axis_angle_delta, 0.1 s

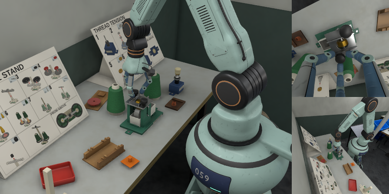R -13 -408 130, 0 0 -100, 80 -59 1, 33, tips 0 -24 147, 21 12 147, -21 12 146. Base. Camera 806 410 808, -63 -58 -52, -69 72 3

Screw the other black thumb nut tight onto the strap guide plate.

position: 0.0 0.0 0.0; rotation: 0.01 0.01 1.00 29.6; thumb: 0.0 0.0 0.0; index: 0.0 0.0 0.0; middle: 0.0 0.0 0.0
